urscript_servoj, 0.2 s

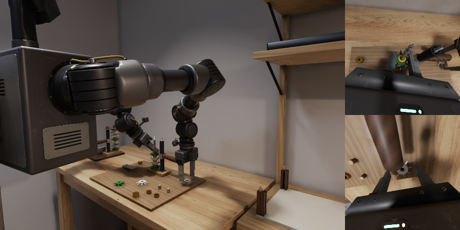R joints 98 20 -129 87 -55 9 -104, 567 -214 44, 0 0 -100, 99 -15 0, 67. L joints 84 13 -98 101 -54 -46 -41, 605 -9 127, 64 -30 -71, -42 -91 0, 29. Torso joints 801. Base. Camera -258 -667 418, 84 53 -11, 53 -84 -2
servoj([1.7077, 0.3409, -2.2440, 1.5107, -0.9513, 0.1641, -1.8175]) # right
rq_move(101) # right
servoj([1.4585, 0.2340, -1.7100, 1.7603, -0.9419, -0.7973, -0.7190]) # left
rq_move(187) # left
set_torso([0.801])
set_base([0.000, 0.000, 0.0000])

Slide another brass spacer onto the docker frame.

servoj([1.4579, 0.2350, -1.7098, 1.7604, -0.9388, -0.7977, -0.7211]) # left
rq_move(175) # left
set_base([0.000, 0.000, 0.0003])
